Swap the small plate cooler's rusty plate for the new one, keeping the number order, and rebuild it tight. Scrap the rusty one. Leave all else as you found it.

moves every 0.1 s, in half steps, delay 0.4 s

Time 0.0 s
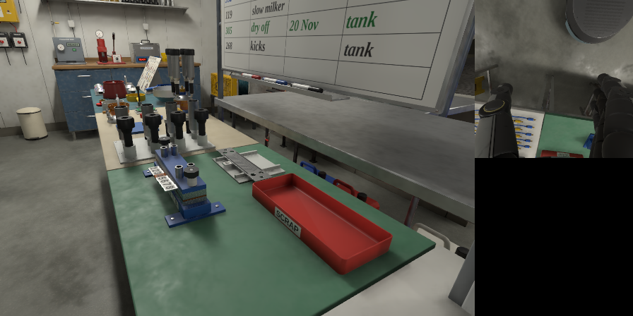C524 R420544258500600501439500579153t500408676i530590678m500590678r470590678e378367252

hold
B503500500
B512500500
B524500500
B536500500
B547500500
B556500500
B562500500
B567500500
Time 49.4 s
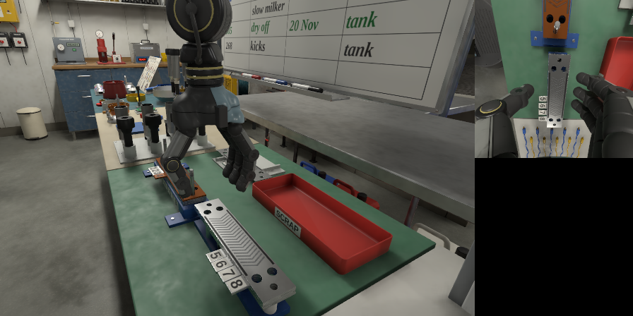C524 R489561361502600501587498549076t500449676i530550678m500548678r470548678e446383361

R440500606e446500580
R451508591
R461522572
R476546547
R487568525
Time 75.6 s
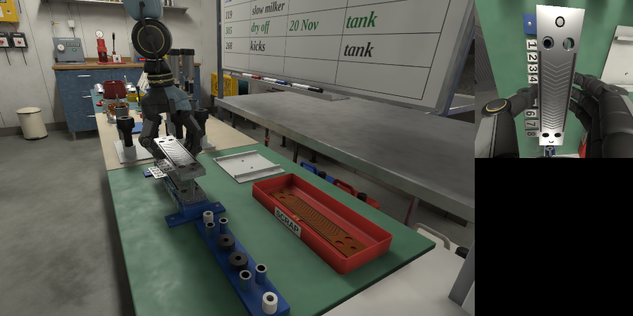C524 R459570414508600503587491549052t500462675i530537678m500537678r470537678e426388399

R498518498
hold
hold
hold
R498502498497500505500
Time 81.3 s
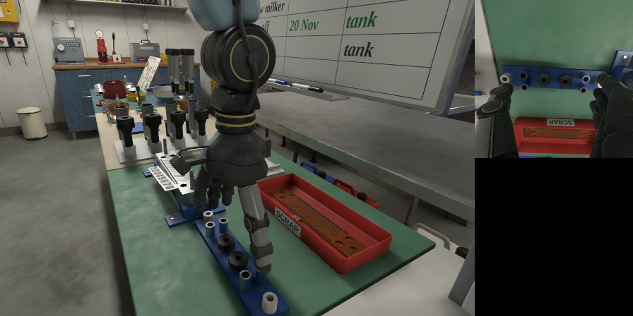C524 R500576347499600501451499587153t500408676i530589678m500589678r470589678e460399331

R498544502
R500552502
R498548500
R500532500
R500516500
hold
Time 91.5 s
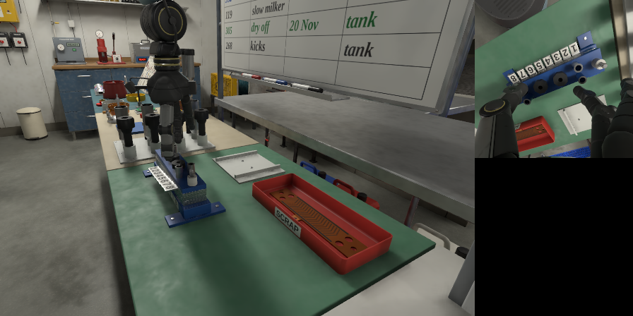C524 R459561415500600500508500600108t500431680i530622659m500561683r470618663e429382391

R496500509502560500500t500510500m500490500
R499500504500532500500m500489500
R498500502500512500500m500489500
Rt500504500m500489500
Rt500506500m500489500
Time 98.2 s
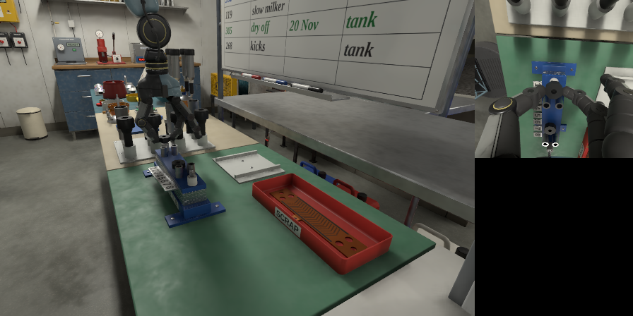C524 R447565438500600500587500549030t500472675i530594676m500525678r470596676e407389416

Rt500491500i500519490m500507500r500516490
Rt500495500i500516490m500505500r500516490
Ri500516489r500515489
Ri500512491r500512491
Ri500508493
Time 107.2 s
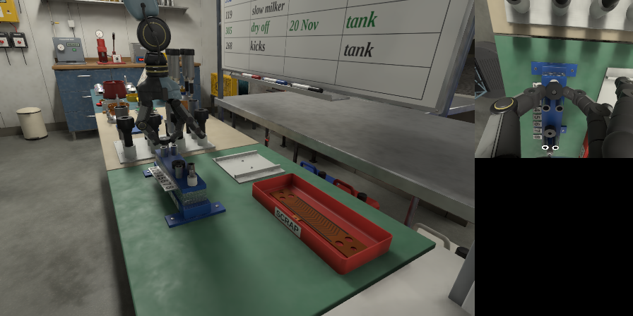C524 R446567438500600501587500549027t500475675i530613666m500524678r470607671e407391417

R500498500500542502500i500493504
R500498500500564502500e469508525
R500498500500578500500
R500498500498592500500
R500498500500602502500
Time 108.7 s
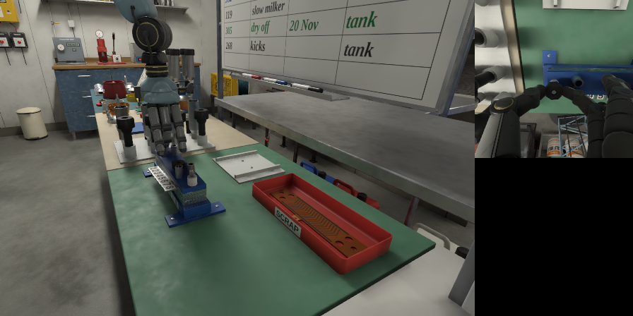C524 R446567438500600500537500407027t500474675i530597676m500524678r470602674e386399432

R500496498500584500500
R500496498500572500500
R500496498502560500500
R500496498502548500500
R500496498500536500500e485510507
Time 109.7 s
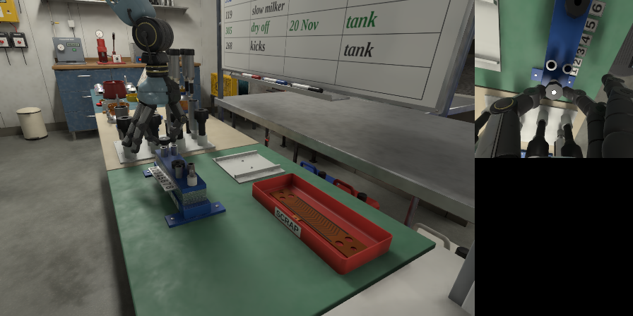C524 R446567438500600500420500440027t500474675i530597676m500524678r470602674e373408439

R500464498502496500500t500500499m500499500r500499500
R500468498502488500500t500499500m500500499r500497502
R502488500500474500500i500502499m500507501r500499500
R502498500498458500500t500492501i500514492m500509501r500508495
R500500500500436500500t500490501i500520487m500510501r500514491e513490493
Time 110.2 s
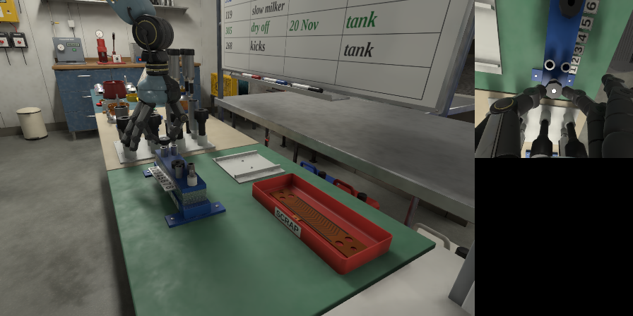C524 R446566438499600500418499443028t500474675i530597676m500525678r470605673e372407439

R500498498500420500500t500490501i500520486m500509501r500521485
R498500498500412500500i500514489r500516488
R500500500500412498500i500509493r500508494
R500500498500410498500i500505496r500505496
R500498500500408500500r500505496
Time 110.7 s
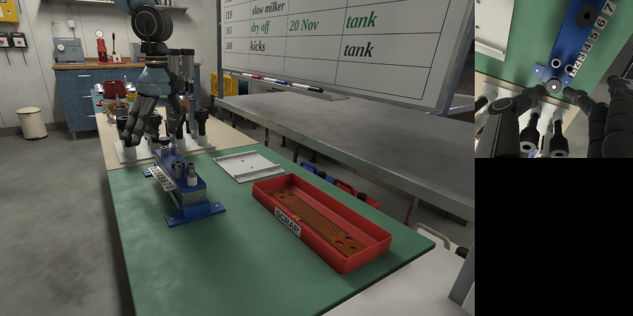C524 R447561438500600500439500421036t500470675i530608669m500529678r470605672e374402437

R500500500500406500500i500501499r500505495e536478478
R502500500500404500500
R500500498500402500500r500504496
R500498498500400500500
R500498498500398500500r500505496e542478470
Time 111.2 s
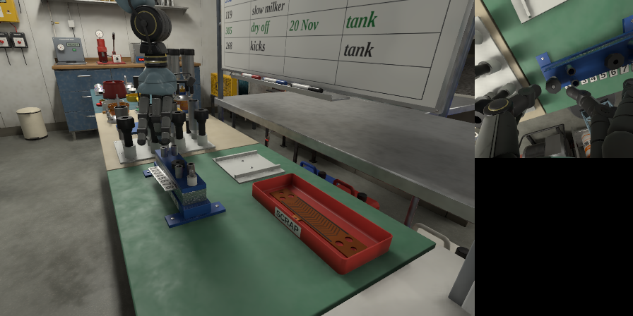C524 R446562438500600500515500401048t500464676i530624658m500534678r470621661e382396432

R500500498500396500500r500505496
R500500498500398500500
R502500500500400500500r500501499
R502500498500408500500r500501499
R500500498500428500500
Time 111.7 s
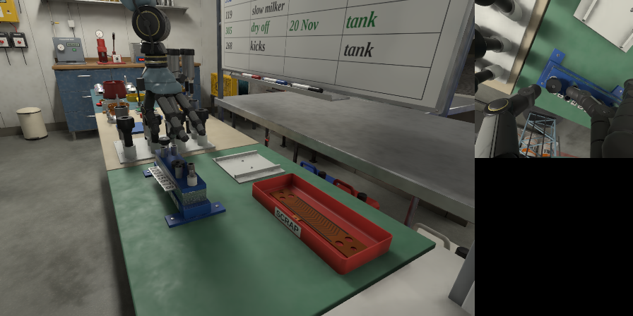C524 R446561438500600500582500442048t500463676i530624657m500534678r470621660e392390425

R500500500500448500500
R500502500500466500500
R500508500500480500500
R502518498500492500500
R500522500
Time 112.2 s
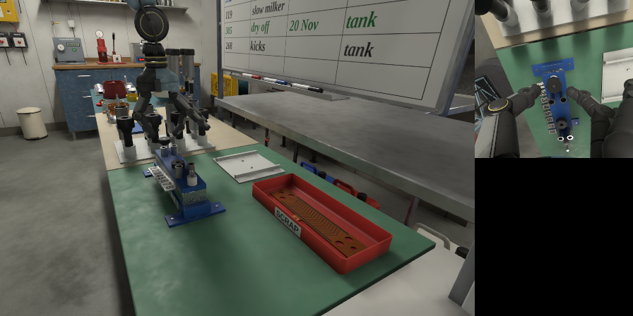C524 R446562438500600500596500526048t500463676i530624657m500534678r470623658e403386417

R500514500
R500504500
hold
hold
R500506500500498500500t500501500m500498500r500501499
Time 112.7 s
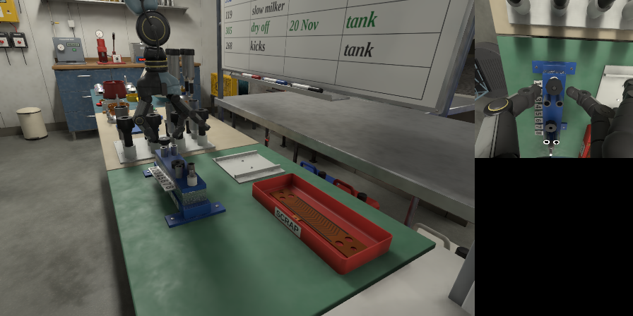C524 R447565438500600500588500548048t500463676i530624657m500534678r470623658e406388416

R500512502500496500500t500506499i500498502m500491498r500500499
Rt500502500i500501500m500498500r500501498
Rt500504500m500497500
Rt500506500m500496500
R500500498t500509500m500495500
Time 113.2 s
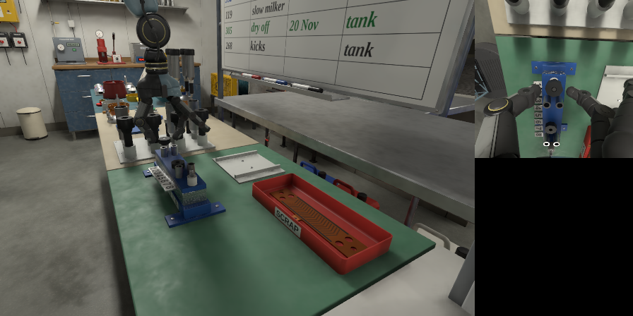C524 R447565438500600500588500547048t500463676i530624657m500534678r470623658e407389416

Rt500505500m500495500
Rt500503499i500501499m500495499
Rt500514495i500498502m500476491r500503498
Rt500526489i500495505m500460481r500499501
Rt500531486i500491507m500454475r500495504
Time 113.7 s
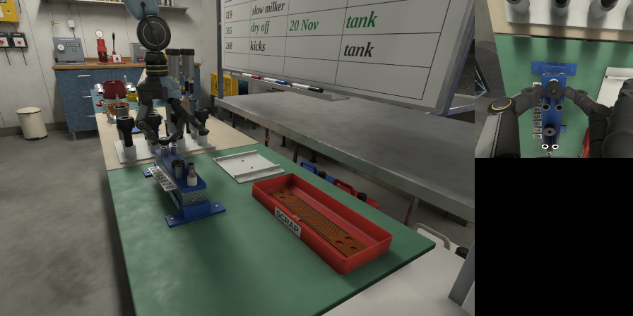C524 R447567438500600500587500549034t500471676i530624658m500527678r470619662e407390417

Ri500492507r500492506
Rt500532486i500492506m500454475r500492506
Ri500492505r500493505
Rt500531486i500492505r500493505
Ri500492505r500495503
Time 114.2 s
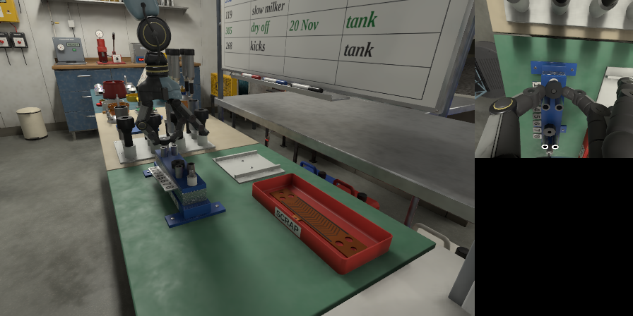C524 R447567438500600500587500549028t500473675i530616664m500524677r470617664e408390416

R498498502500502500500i500492505r500498501
R498498502500520500500
R498498502500540502500r500497501e481504515
R499498504500558502500
R499498506500570500500r500495503
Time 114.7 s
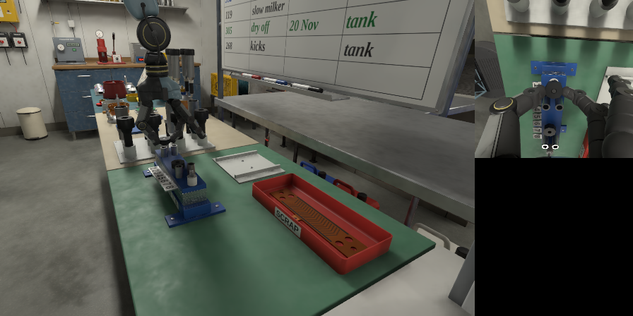C524 R447567438500600500587499549028t500474675i530606671m500525677r470607671e408390416

R498498509502578500500m500456476r500494503
R501498512502578500500
R503498512502570500500
R503498514502558500500r500497501
R504498507500540500500
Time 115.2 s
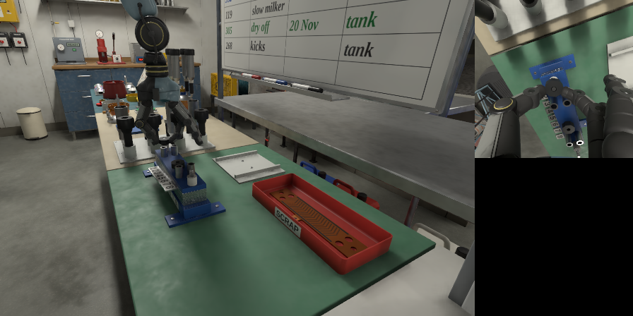C524 R447567436500600500600500507026t500474675i530600675m500522677r470602673e403392420

R503498505500522500500
R503498505500514500500
R503498505502514500500
R503498505502514500500
R503498505500512500500
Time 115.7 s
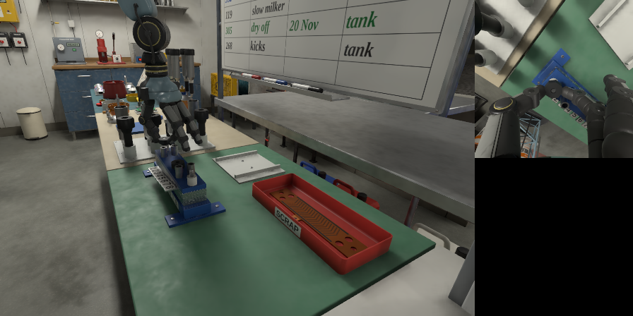C524 R446567437500600500592500461027t500474675i530600675m500523677r470596676e397393425

hold
hold
R503484503t500524491m500464483r500499500
R504470501t500508498m500487496
R510462492502498500500t500500499m500499500r500501500e495470487
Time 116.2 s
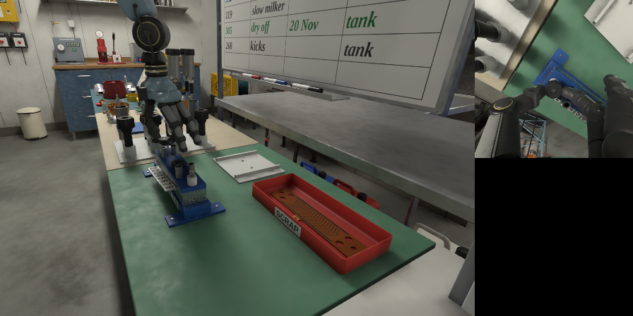C524 R446567437500600500589500454027t500474675i530600675m500524677r470595676e396394425

R517460478502488500500t500500499m500500499r500501500
R528482451500466500500t500495501i500506497m500508502r500507497
R538498434500446500500t500492501i500514491m500510501r500517491
R544504420500428502500t500489501i500517488m500511500r500519489
R545504416500418500500t500492501i500514490m500508500r500515490
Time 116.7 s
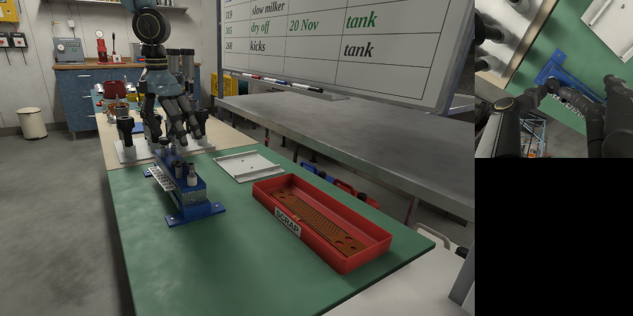C524 R447562437501600501590500456021t500476674i530600675m500520677r470596676e394391424

R545502418500418500500i500511491r500510492
R542504421500426500500i500507494r500509492
R534502435500444500500i500505496r500507494
R525500455500466500500
R513500477498484500500
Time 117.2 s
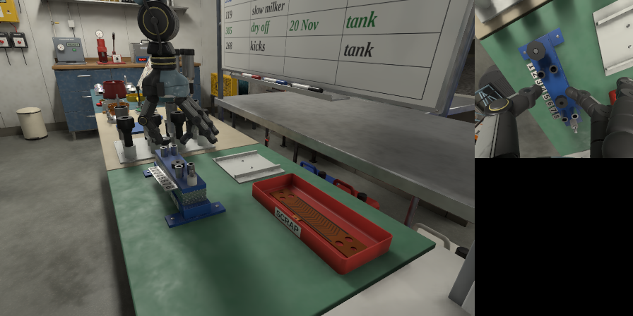C524 R456561421500600501600500504044t500465676i530617664m500533678r470614666e413385409

hold
R502500498500500500500
hold
hold
hold
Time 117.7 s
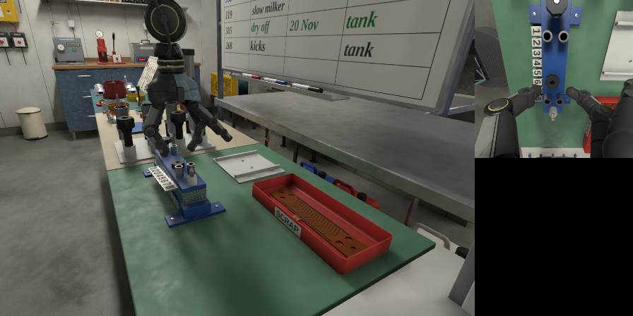C524 R464562406500600501588500547047t500464676i530625657m500534678r470624657e426383395

R498502500
R498510498500498500500
R496518499498496500500
R494532501
R495540503500498500500
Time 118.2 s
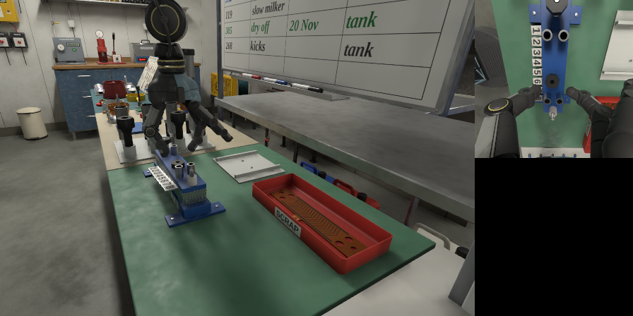C524 R464562406500600501589500546047t500464676i530625657m500534678r470624657e427383394

R496538501500498500500
R500526498
hold
R500504500
hold
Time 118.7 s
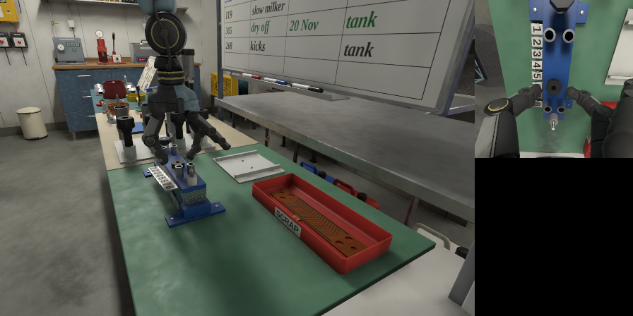C524 R463569407500600500588500548047t500464676i530625657m500534678r470624657e429388396

Rt500502500m500499500
Rt500505500m500495500
Rt500509500m500492500
Rt500511500m500490500
Rt500501500m500499500
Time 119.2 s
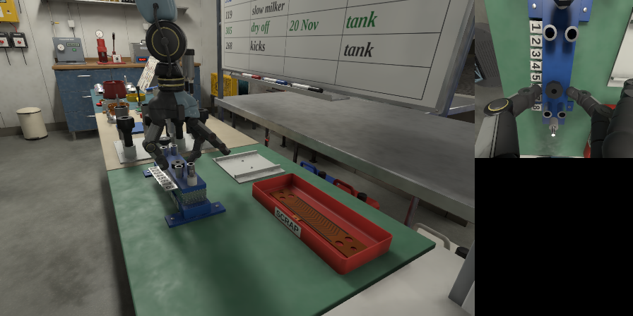C524 R463571406500600500587500549047t500464676i530624657m500534678r470624657e430391396

Rt500504499i500498501m500493498r500498502
Rt500508497i500495505m500486495r500493506
Rt500511496i500493506m500483494r500493506
Rt500511496i500492506m500485495r500492506
Rt500512496i500492506m500484495r500492506
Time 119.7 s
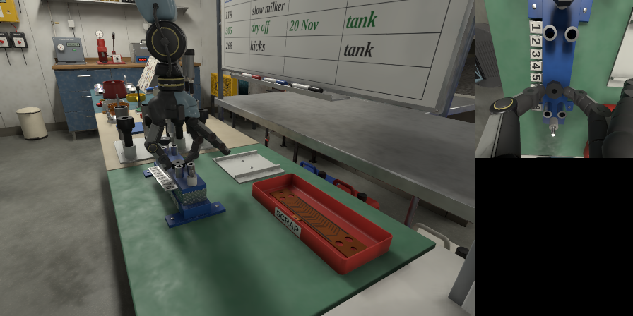C524 R463571406500600500587500549032t500472676i530624657m500527678r470624657e430391396

Rt500511497i500492506r500492506
Ri500492505r500492505
Ri500492505r500492505
R500496500i500492505r500493504
R500486500i500492505r500492504
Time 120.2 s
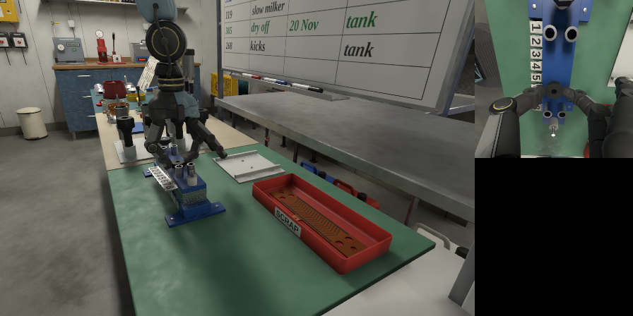C524 R463571406500600500587500549029t500473675i530614666m500525677r470613666e430391396

R500472500
R501456496r500494503
R504446491500498500500r500494503
R514454478500486500500
R521472465500470500500
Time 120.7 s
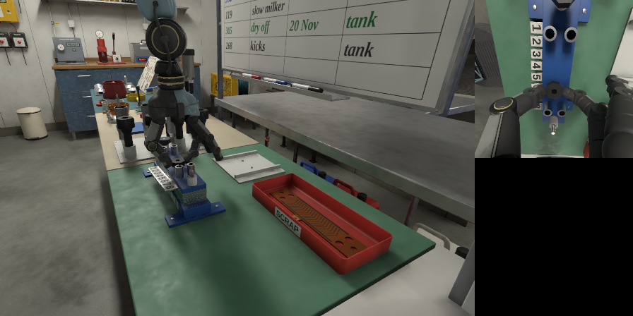C524 R463570407500600500587500549029t500473675i530601674m500525677r470601673e430390396

R530488450500450500500
R536494441500436500500
R537494438500432500500e541496435
R536496441500438500500
R529502455500454500500
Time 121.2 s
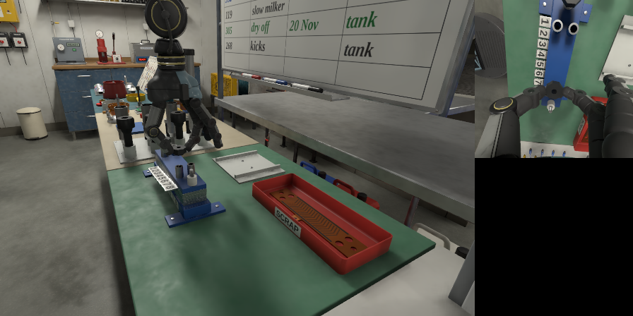C524 R466559401500600501579500561029t500473675i530599675m500525677r470595677e428381390

R521510467498472500500
R510520481498488500500
R503528493500496500500
R500528500
R502522500500504500500
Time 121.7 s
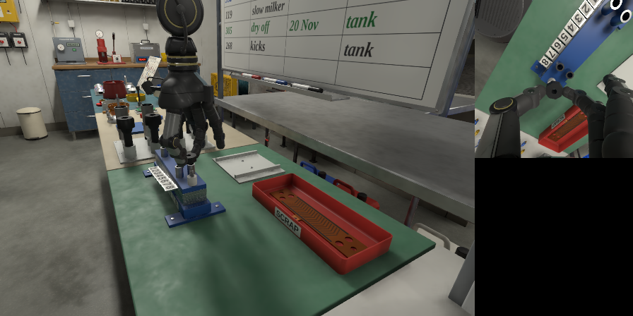C524 R474559388500600501541499591029t500473675i530599675m500525677r470595677e438380375

R500512500500522500500
R498506500500544500500
R500502498500566500500
R500502500500576500500
R500502500500572500500
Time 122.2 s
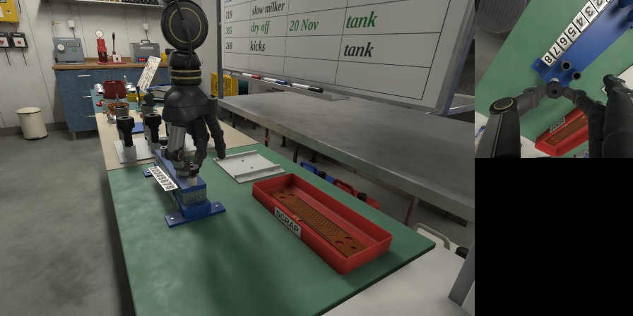C524 R475565386499600500538500593029t500473675i530599675m500525677r470595677e442385373

R500502500500558500500t500508498m500488497
R500502500500536500500t500503499m500496499
Rt500499500m500501500
hold
Rt500499500m500501500
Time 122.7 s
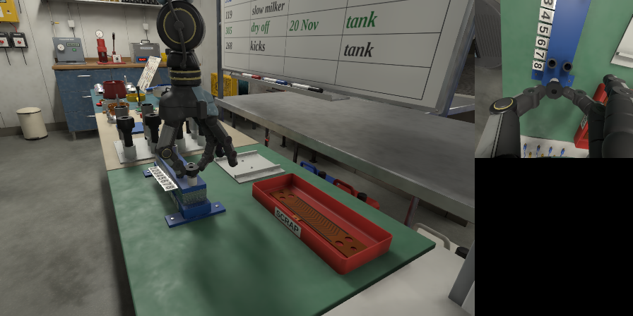C524 R475565386500600501582500558029t500473675i530599675m500525677r470595677e440386378

Rt500499500
Rt500497500m500503500
Rt500492500i500508495m500507500r500510495
Rt500492500i500514491r500517491
Rt500495500i500519487r500523486
Ri500515489
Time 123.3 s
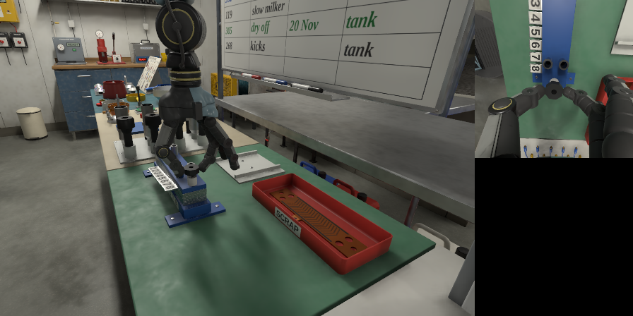C524 R475565386500600501587500549033t500471675i530599675m500527677r470595677e439386379

Ri500511491r500510492
Ri500507494r500506494
Rr500505496
Rr500503497
Rr500503497
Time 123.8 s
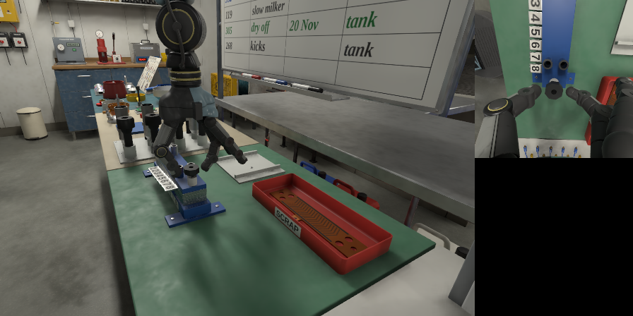C524 R475565386500600501587500549047t500464676i530617663m500534678r470617664e439386379

Rr500505496
R501500504r500503497
R509504533r500504497
R520506561r500505496
R535506564r500505496
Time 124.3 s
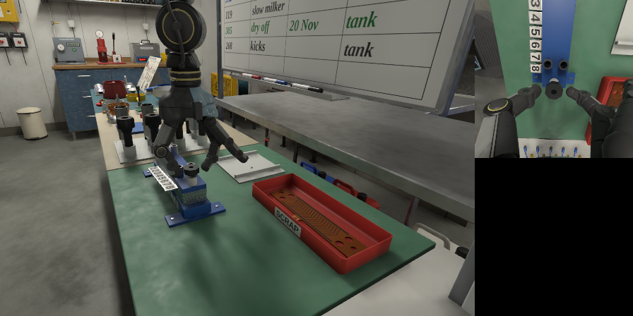C524 R475565386500600501587500549047t500464676i530624657m500534678r470618663e439386379

R549502542m500501501r500505496
R558500503t500504500
R557500473e517514486
R541500444t500503500
R511504430
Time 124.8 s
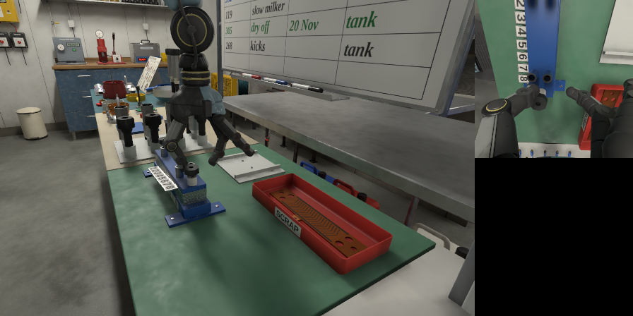C524 R480566396499600500587501549051t500460676i530624657m500534678r470623659e437389386

R478504437t500495501
R452504460t500492501
R439504495t500491502
R442502525t500490502
R457500555t500493501
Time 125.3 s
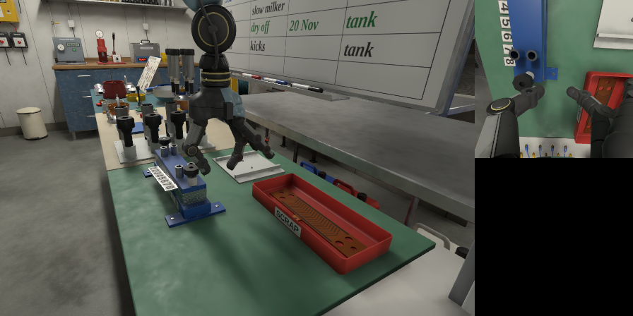C524 R490566390499600500588500548042t500470675i530624657m500535678r470625657e440392383

R485500569
R517500558t500502499
R543500535t500505499
R556500502t500505499
R557500473t500507499
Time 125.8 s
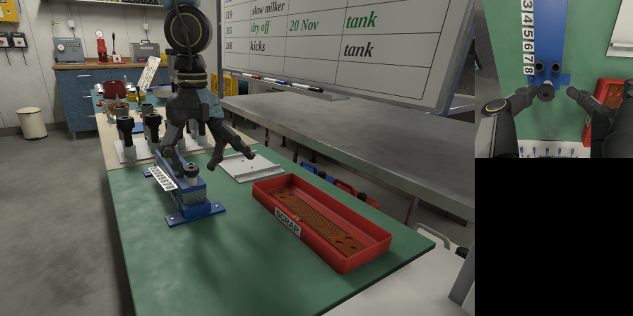C524 R478566391500600501587500549055t500457677i530624657m500535678r470625657e439388382

R541502444t500506499
R514504425t500501501
R477504435t500496502
R452504462t500493502
R440502497t500492502
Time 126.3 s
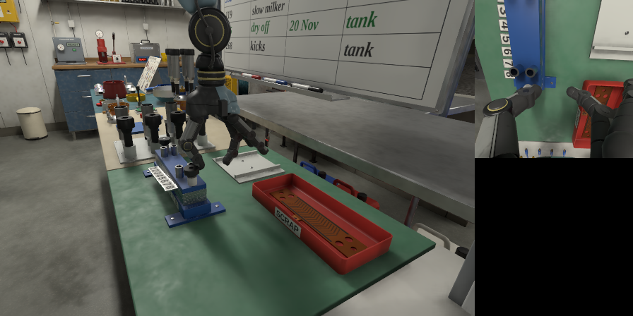C524 R488566395500600500588500548045t500467675i530624657m500535678r470625657e438392387

R440502526t500492502
R456502557t500493501
R483500569
R519500557t500502499
R545500535t500505499
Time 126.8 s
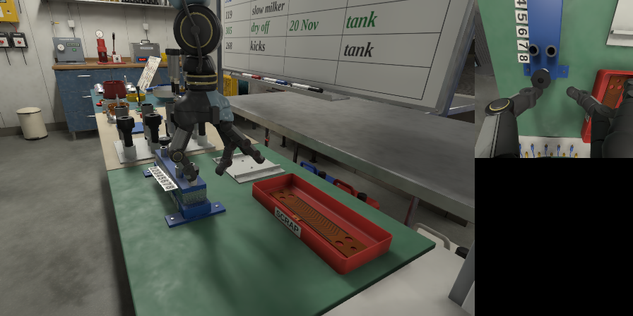C524 R483567384500600500587500549045t500467676i530624657m500535678r470625657e442389379

R556500502t500505499e508520506
R555500473t500507499
R538502442
R514502425t500501500
R480504437t500495501
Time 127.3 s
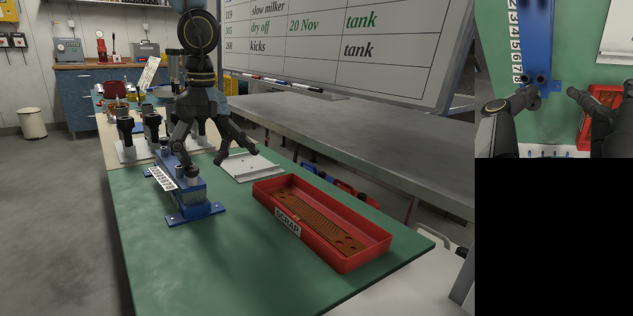C524 R482567398499600500587500549054t500458677i530624657m500535678r470625657e437391388

R453504464t500493502
R440502497t500492502
R440502524t500491502
R455502555t500492501
R481500572
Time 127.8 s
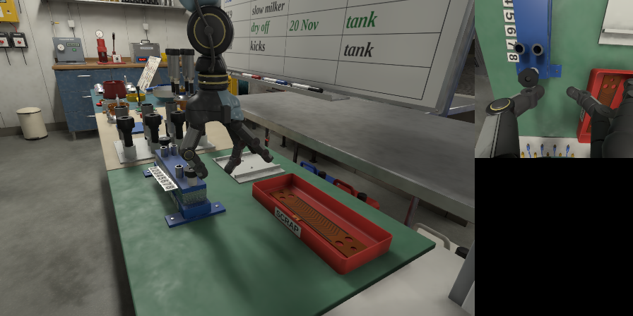C524 R487567385500600501587500549042t500470674i530624657m500535678r470625657e442392381

R518500560t500502499
R543500535t500505499
R553500500t500505499
R555500473t500507499
R541502444
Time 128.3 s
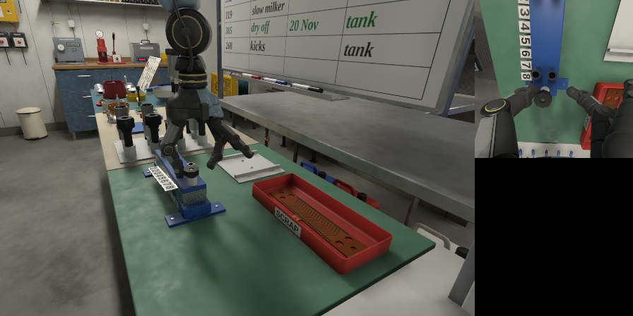C524 R478567394500600501587500549055t500457677i530624657m500535678r470625657e438389385

R516504427t500500501
R479504435
R450502462t500493502
R438502498t500493502
R440502526t500492502
